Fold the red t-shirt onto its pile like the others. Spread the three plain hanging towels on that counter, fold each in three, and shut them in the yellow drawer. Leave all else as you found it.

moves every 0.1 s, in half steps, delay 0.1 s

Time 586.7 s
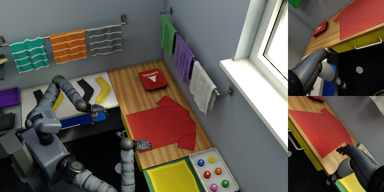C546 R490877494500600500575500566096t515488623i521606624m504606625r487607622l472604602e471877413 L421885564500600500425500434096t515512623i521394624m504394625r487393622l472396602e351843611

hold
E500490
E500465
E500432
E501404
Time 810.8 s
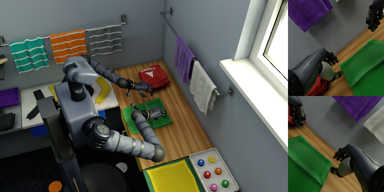C546 R522875560537591521578457546030t515525624i521569626m504569626r487570622l472572609e513834462 L504875610542591506410542487030t515476624i521431625m504430625r488430622l472428609e393821641

R500498500e493484500 Le502488494
Re494488501 Le501490496
L500498500
hold
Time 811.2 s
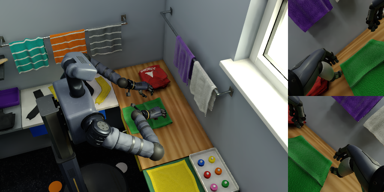C546 R522875560537590522578457546030t515525624i521569626m504569626r487570622l472572609e512830462 L504875610542591506410542487030t515476624i521431625m504430625r488430622l472428609e394818640

hold
hold
hold
R511498505495500507500t500494500i500505500m500506500r500505500l500506500 L514500505498500506500t500506500i500494500m500494500r500493500l500494500
R525500510493500514500t500491500i500509500m500509500r500509500l500509500 L529500508497498515500t500509500i500491500m500491500r500491500l501492500
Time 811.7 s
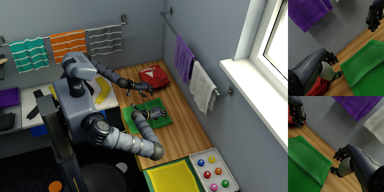C546 R522875560537590522578457546030t515525624i521569626m504569626r487570622l472572609e512830462 L504875610542591506410542487030t515476624i521431625m504430625r488430622l472428609e394818640

R536502515489500519500t500492500 L542500509498498521500m500493500l500493500
R539504517488500521500 L546504510497498525500
R539504517486500524500e511470522 L546504510495498528500e573464496
R538506516485502526500e511468527 L544506510495498528500e575460493
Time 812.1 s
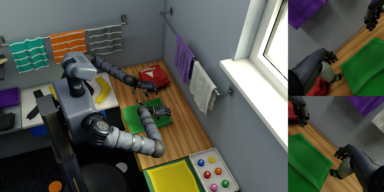C546 R528876563524596514582472549047t515516624i521578626m504578626r487579622l472580609e514827465 L512876612528596505405528485047t515484624i521422625m504422625r488422622l472420609e405814640

R536508515486502524500 L539508510495500528500e571466488
R530514513486500524500 L535512509495500528500
R528516512487500523500 L532516510495498525500
R524520511489500519500 L527522506497498522500
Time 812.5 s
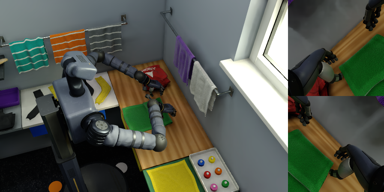C546 R535878566505600503586494550048t515516624i521578626m504578626r487579622l472580609e516821471 L520878614506600501401506484048t515485624i521422625m504422625r488422622l472420609e421807637

R520524506491500516500 L521526505496500519500
R515526506493500514500 L517526504498500518500
R511526505493500514500 L512524503498500513500
R508522503493500510500 L509520501498500511500
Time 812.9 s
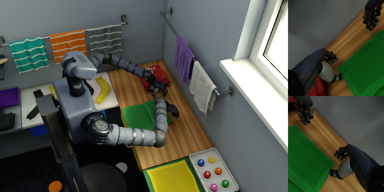C546 R539884568491599495586510550048t515516624i521578626m504578626r487579622l472580609e515821477 L525884616490599498402490484048t515485624i521422625m504422625r488422622l472420609e432807632

R504512501497500505500 L504512501498500506500
hold
R498498499
hold
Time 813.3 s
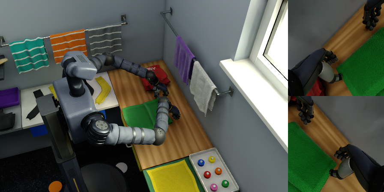C546 R540887568486599492585516550048t515516624i521578626m504578626r487579622l472580609e514821480 L526887616485599497403485484048t515485624i521422625m504422625r488422622l472420609e435808630

L500500500
R500508500 L500508500
R500516500 L498516499502500501500
R500520500 L497520498
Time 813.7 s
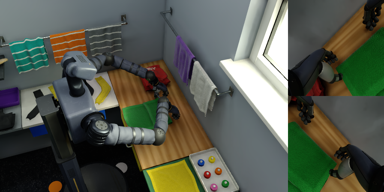C546 R540887568486599492585516550048t515516624i521578626m504578626r487579622l472580609e514821480 L526887616485599497402485484048t515485624i521422625m504422625r488422622l472420609e435808630

R503522499 L497522498
R500522500499500497500 L496522499
R497518501 L497518501
R500510500 L500510500
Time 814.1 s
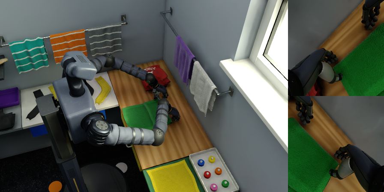C546 R541892568487599492585515550048t515516624i521578626m504578626r487579622l472580609e513824481 L525892615485599498403484484048t515485624i521422625m504422625r488422622l472420609e436811628

hold
hold
hold
R500500500t500506500i500495500m500494500r500495500l500496500 Lt500494500i500505500m500505500r500505500l500506500
hold
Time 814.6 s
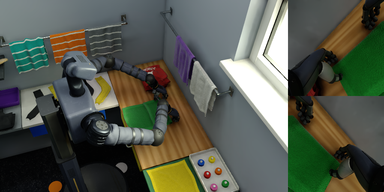C546 R541893568487599492585515550048t515516624i521578626m504578626r487579622l472580609e512824481 L525893615485599498403485484048t515485624i521422625m504422625r488422622l472420609e436812628

R500502500t500506500i500495500m500494500r500495500l500496500 L497502501t500494500i500505500m500505500r500505500l501505500
Rt500504500i500494500m500494500r500494500l500496500 Lt500496500i500505500m500505500r500505500l501506500
Rt500504500i500494500m500494500r500494500l500496500 Lt500496500i500505500m500505500r500505500l500505500
R498500499502500501500t500504500i500494500m500494500r500494500l500495500 L500500500t500496500i500505500m500505500r500505500l500505500
